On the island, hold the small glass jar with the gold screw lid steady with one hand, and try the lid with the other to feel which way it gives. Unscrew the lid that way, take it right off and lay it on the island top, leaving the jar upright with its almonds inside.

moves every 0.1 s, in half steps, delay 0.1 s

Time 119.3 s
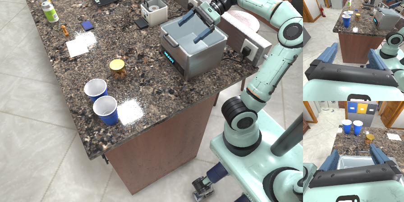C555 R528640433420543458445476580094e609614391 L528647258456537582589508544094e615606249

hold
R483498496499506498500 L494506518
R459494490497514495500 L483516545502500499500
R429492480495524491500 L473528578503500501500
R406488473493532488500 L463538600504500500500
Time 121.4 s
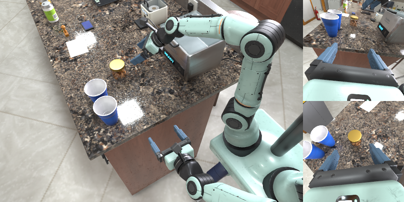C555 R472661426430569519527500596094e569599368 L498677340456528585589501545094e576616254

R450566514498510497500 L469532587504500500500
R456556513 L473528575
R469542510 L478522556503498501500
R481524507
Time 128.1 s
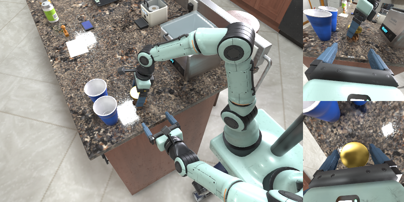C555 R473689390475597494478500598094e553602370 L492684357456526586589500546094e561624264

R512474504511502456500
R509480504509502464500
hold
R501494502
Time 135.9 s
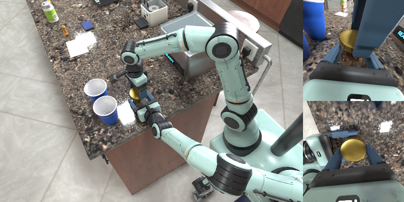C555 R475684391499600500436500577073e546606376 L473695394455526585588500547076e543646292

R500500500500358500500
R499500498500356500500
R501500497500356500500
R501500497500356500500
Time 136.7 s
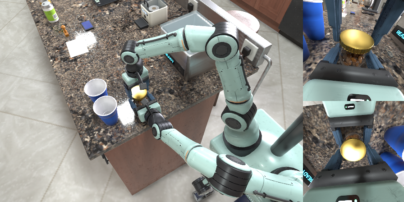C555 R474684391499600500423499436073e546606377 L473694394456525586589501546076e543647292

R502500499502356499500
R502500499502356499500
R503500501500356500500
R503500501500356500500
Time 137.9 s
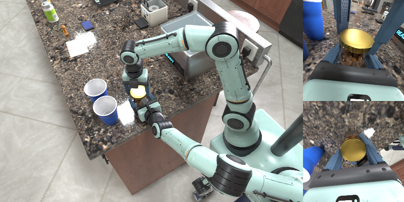C555 R475684391501600500600499497073e546606378 L474695394456526586589500546076e543647292

R499498503501400502500
R499496503500436500500
R498492504500466500500
hold
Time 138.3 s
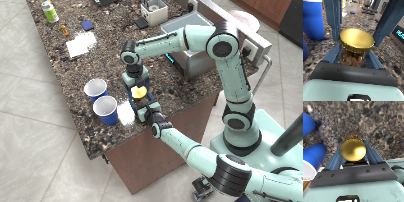C555 R475683391501600500582500557073e546606378 L473695394456526586589500546076e543647292

hold
R500498500
hold
hold
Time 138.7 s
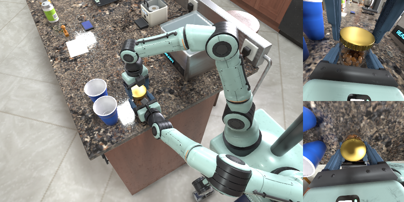C555 R475683391500600500581500559073e546606378 L473695394456526586589500546076e543647292

hold
R500486500
R501472502500504500500
R501456509500522500500
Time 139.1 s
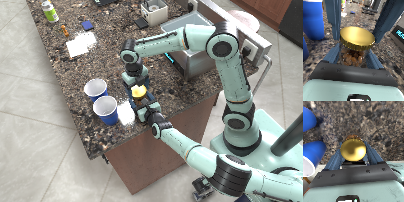C555 R475682391501600500581500559073e546606378 L473695394456526586589500546076e543647292

R502452522500544500500 L500500500500500500518
R503464547500574500500
R505482570500598500500
R507500587500614500500
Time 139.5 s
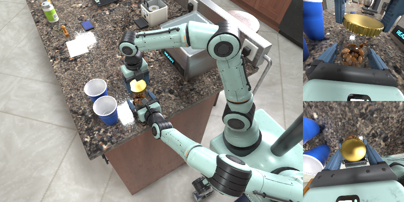C555 R475675394500600500591500542073e547606377 L473695394456526586589500546094e543647292

R506508595500620500500
R506514597500622500500
R507520596502622499500 L504500495
R506536590502622499500 L516496469
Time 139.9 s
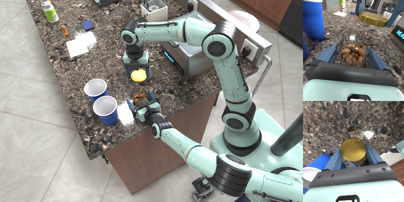C555 R476676409500600499598500478073e544608380 L473695394456526586589500546094e543647292

R506552578502622499500 L532492438
R504568561501624502500 L547484408
R505578542501624502500 L555478391
R503578524501624502500 L560470383
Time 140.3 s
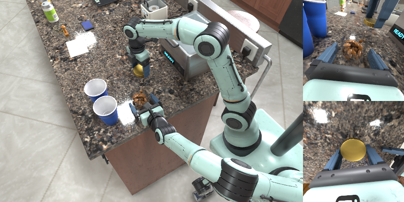C555 R477683422501600500561499421073e540611384 L477693386456526586589500546094e545641286

R500574512500622500500 L560464383
R500562504500622500500 L559460389
R500552500500620500500 L554460397
R500538500500606500500 L549464409
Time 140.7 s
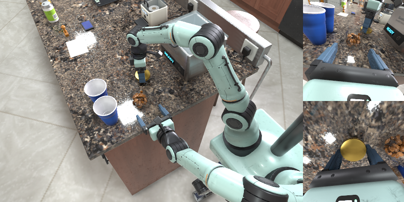C555 R477696425500600500488500401073e536614386 L488687365455526586589500546094e556627268

R500528500500586500500 L543468424
R500522500500554500500 L530480449
R500518500500528500500
R500512500
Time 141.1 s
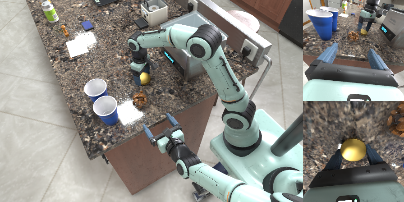C555 R477701425500600500447500415073e535615387 L494683354455526586589500546094e563623262

R500506500500502500521
hold
hold
hold
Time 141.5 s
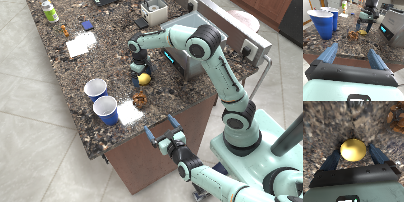C555 R477702425500600500444500417094e535615387 L494682353456526586589500546094e564622261

R500496500
R500476500
R500452500500504500500
R500424500500518500500
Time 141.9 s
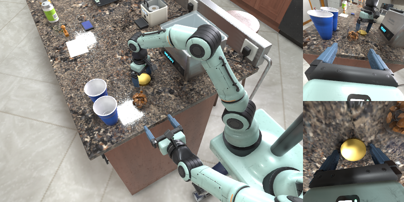C555 R477701425500600500444500417094e535615387 L494682353456526586589500546094e563622261

R499408498500538500500
R499398491497562507500
R500398481494582513500
R501412464489594521500
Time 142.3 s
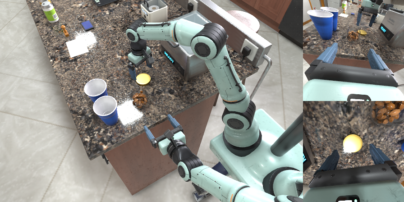C555 R477686425498600499427498432094e538612385 L494682353456526586589500546094e563622261

R501430452483600527500
R502452445477602531500
R500464443473602533500e573464458
R502476442468600532500e571470454
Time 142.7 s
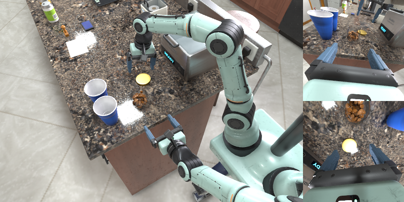C555 R477675417482598496404481481094e548606380 L494682353456526586589500546094e563622261

R502482442463598532500e567474452
R501488441458596531500
R502492442452594529500
R502496442447590528500
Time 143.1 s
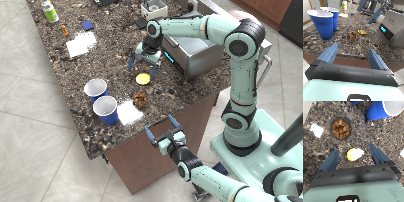C555 R477672408461592492414467539094e559601373 L494682353456526586589500546094e564623261

R503502444441588527500
R503506447437586524500
R502510450435582521500
R502512454440568521500
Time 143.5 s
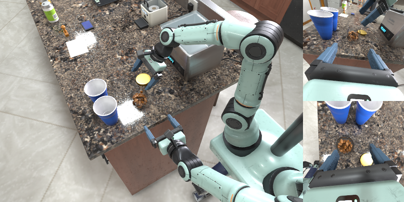C555 R478672398441579487455481587094e570599366 L494682353456526586589500546094e564623261

R503514458449554517500
R503510470468532513500
R502506485483516506500
hold
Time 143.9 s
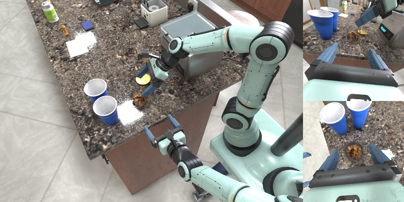C555 R478674392432572486478499598094e575599365 L494682353456526586589500546094e564623261

hold
R500500500500500500500
hold
R493516497
R481546495
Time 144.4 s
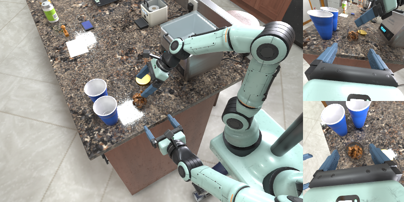C555 R478674392431571485479500598094e575599365 L494682353456526586589500546094e564623261

R470576493
R461592491
R465588493
R472574493
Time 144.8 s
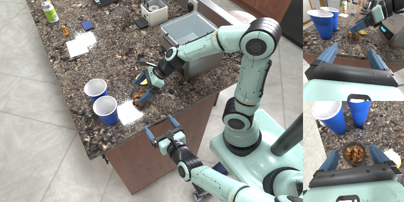C555 R473687391431571485479500598094e567601373 L494682353456526586589500546094e564623261

R481554495
R486538497
R492524498
hold
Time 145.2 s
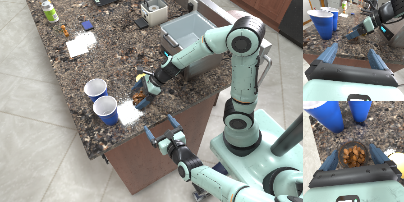C555 R470694390431571485479500598094e561602376 L494682353456526586589500546094e564623261

hold
hold
hold
R500500500500500500460
R500500500500500500460
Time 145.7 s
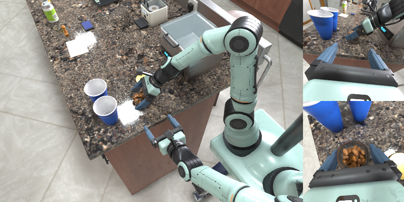C555 R470695390431571485479500598089e560602377 L494682353456526586589500546094e564623261

R500500500500500500460
R500500500500500500490
R500494500500500500490
R500484500500500500490
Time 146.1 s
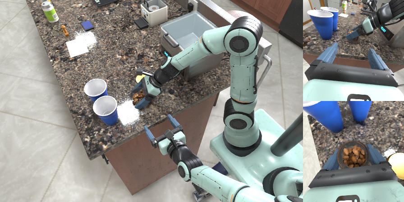C555 R470695390431571485479500598081e560602377 L494682353456526586589500546094e564623261

R500472500
R500462500
R500464500
R500474500
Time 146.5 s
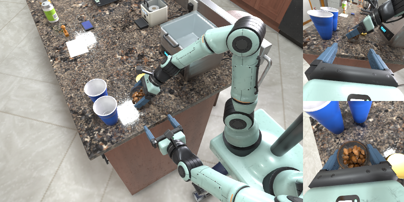C555 R470692390431571485479500598081e562602376 L494682353456526586589500546094e564623261

hold
hold
hold
hold
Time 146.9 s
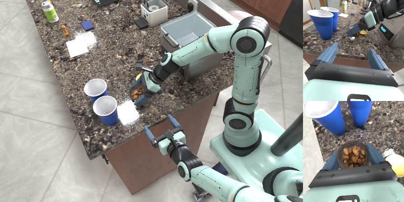C555 R470689390431571485479500598081e564601375 L494682353456526586589500546094e564623261

R483496529500510500500
R464496560500520500500
R444494593500530500500
R434494611501536502500
R427492622501542502500
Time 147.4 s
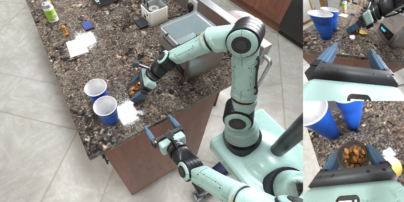C555 R464689400430571493490500599081e557603377 L494682353456526586589500546094e564623261

R428492627501544502500
R426490628500544500500
R428492627501542502500
R434502614501538502500
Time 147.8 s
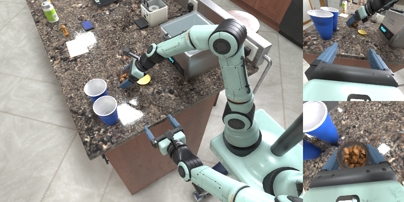C555 R453688417430571507511500599081e549606380 L494682353456526586589500546094e564622261

R443516598501534502500
R459528567501524502500
R476536541500516500500
R490534518
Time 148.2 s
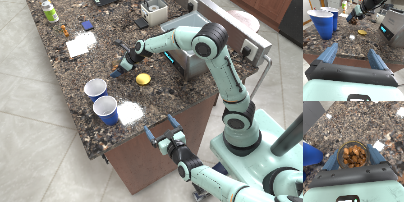C555 R443691435433571522530500595081e536613385 L494682353456526586589500546094e564623261

R497528507
R501518502
hold
R502502499
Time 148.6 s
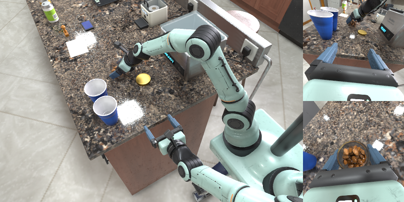C555 R442695437433571523533500595081e534615387 L494682353456526586589500546094e564623261

hold
hold
hold
R500500500500500500513
hold
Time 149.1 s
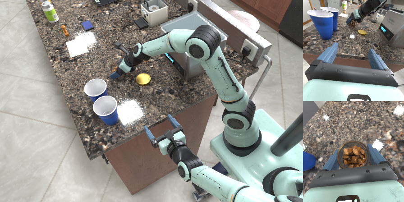C555 R442695436433571523533500595081e534615387 L494682353456526586589500546094e564623261

hold
hold
R502498499
R515480493
R532460487
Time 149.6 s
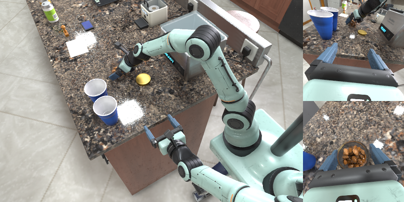C555 R442695436433571523533500594094e534615387 L494682353456526586589500546094e564623261

R550436481
R563422480
R568414477
R571414478500500500500
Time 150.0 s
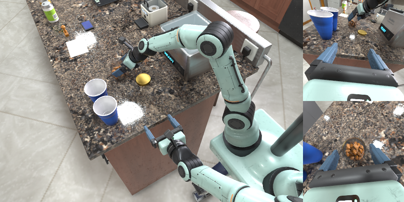C555 R451683433433571523533500595094e546608382 L494682353456526586589500546094e564623261

R566420478
R558426481e565472457
R552434482
R544442484
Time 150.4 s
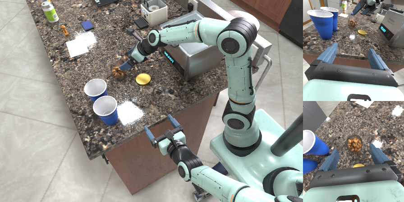C555 R462671430433571523533500595094e558602375 L494682353456526586589500546094e564623261

R530460488
hold
R506494499
hold
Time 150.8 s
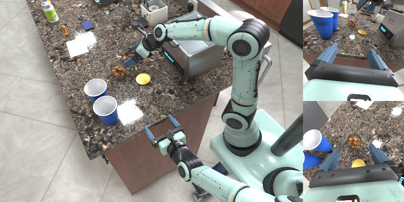C555 R466666428433571523533500595094e562601372 L494682353456526586589500546094e564623261

hold
hold
hold
hold
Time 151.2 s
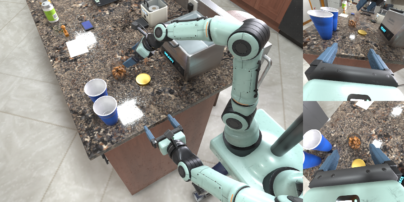C555 R466666428433571523533500595094e562601372 L494682353456526586589500546094e564623261

hold
hold
hold
hold
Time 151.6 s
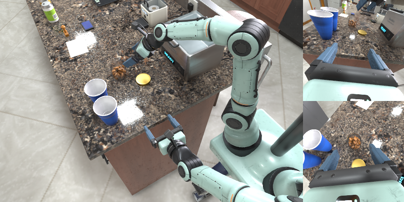C555 R466666428433571523533500595094e562601372 L494682353456526586589500546094e564623261

done
